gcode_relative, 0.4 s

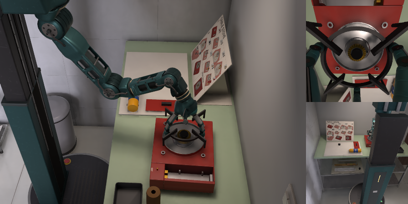R 584 -130 159, 2 0 -100, -84 54 -2, 148, tips 0 -87 150, 74 43 151, -73 42 152. Base. Camera 474 -1227 1370, -2 71 -70, 100 3 1

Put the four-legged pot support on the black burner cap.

G91 G1 X0.7 Y-3.7 Z-25.2 A0.2 B1.2 C0.0 S139.8
M100 (index) 0.9 -0.1 1.0
M100 (middle) -1.0 0.0 0.0
